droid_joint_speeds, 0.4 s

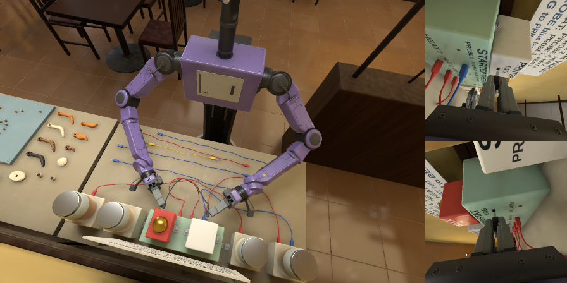R joints 30 47 123 88 -165 21 -64, 617 -137 98, 72 70 0, 0 -1 -100, 12. L joints 40 48 118 98 -137 9 -81, 617 88 169, 70 -71 0, 0 0 100, 12. Torso joints 819. Base. Camera 745 72 993, -47 -6 -88, -21 98 5

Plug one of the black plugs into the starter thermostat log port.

[0.04, -0.01, -0.03, -0.03, 0.00, 0.00, 0.01, 1.00, 0.05, -0.02, -0.04, -0.04, 0.00, 0.00, 0.02, 1.00, 0.000, 0.000, 0.000, 0.000]
